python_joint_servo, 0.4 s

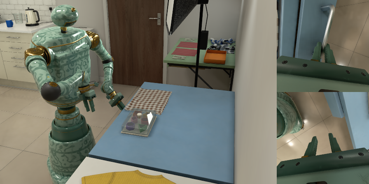R joints 82 33 -104 138 88 -111 57, 328 -110 857, 24 -2 -97, 97 -5 24, 34. L joints -4 48 -52 116 -22 -56 20, 347 221 696, 77 -10 -64, -64 -15 -75, 12. Torso joints 300. Base. Camera 1313 -1175 1638, -47 77 -43, 86 51 -2
right.servo_j([1.439, 0.570, -1.807, 2.400, 1.530, -1.939, 0.993])
right.gripper.move(0.034)
left.servo_j([-0.064, 0.841, -0.907, 2.027, -0.393, -0.972, 0.348])
left.gripper.move(0.012)
torso.move(0.300)
base.move(0.000, 0.000, 0.000)

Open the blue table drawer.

right.servo_j([1.440, 0.570, -1.809, 2.406, 1.529, -1.942, 0.999])
left.servo_j([-0.120, 0.842, -0.907, 2.051, -0.440, -0.985, 0.377])
left.gripper.move(0.009)
base.move(0.000, 0.000, -0.001)
